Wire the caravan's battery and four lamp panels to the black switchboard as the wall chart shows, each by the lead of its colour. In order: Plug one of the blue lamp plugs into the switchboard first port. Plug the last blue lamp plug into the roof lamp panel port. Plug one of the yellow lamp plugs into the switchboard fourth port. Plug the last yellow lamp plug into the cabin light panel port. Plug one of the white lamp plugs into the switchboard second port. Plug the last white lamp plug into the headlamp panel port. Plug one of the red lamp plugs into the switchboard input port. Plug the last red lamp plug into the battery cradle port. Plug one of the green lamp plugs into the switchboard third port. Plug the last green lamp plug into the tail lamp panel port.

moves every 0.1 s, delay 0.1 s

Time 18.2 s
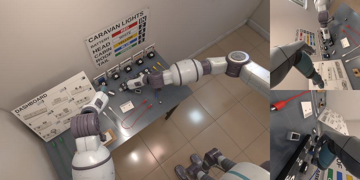C567 R493760387465559573413509451000t526544634i528568637m509556577e643701376 L452698320452582531445500416119t521514652i530370654m506370654e485693183

R500499501497500501500e501496503
R500499503493500502500e503494504
R500499504490500503500t502511494
R499498503490500503500t502510495
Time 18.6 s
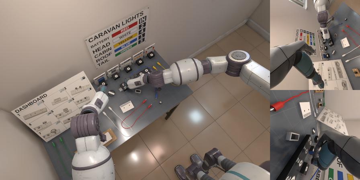C567 R493760388464561570413505451000t526544634i527568637m509557578e644700377 L452698320452582531445500416119t521514652i530370654m506370654e485693183

R500499503490500502500
R499499503491500502500
R500501502t501511495m500499501
R500503500498500501500t501510495
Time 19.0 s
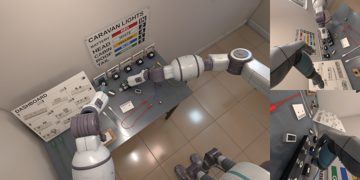C567 R492760389462569561413495451000t526544634i527568637m509557578e645698378 L452698320452582531445500416119t521514652i530370654m506370654e485693183

R500504500
R500505500
R500505500
R500505500
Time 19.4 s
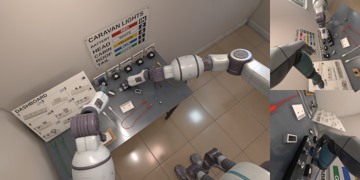C567 R492762388461570560413493451000t526544634i527568637m509556579e645699378 L452698320452582531445500416119t521514652i530370654m506370654e485693183

R500505500
R500505500t501511495i502489494
Rt502513494i503487493
R500504501t502515492i503486491
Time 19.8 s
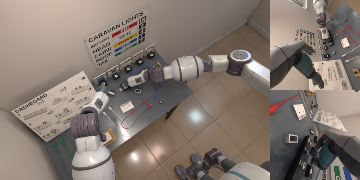C567 R492763388461570560413493451000t526544634i527568637m509556579e645700377 L452697320452582531445500416119t521514652i530370654m506370654e485693183

Rt502517491i502483489
Rt503519489i501481487
Rt504521488i503480486
hold
